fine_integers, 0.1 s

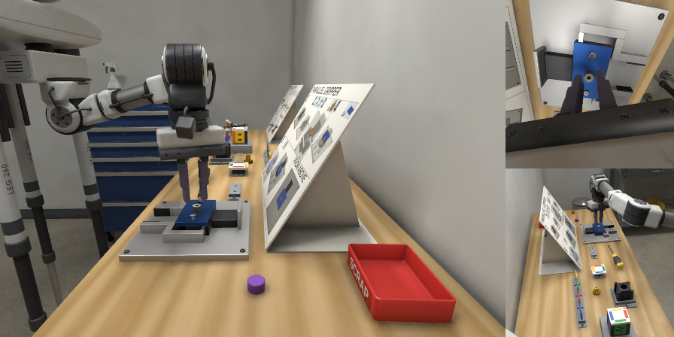R 741 -301 875, 0 -1 -100, -85 -52 0, 20. Base. Camera 936 -767 1065, -18 94 -28, 98 18 -1
74092,-30085,87463,27341,-15293,108,2047,0,0,0

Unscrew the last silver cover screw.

73908,-29122,87404,23034,-21288,96,2047,1,0,0
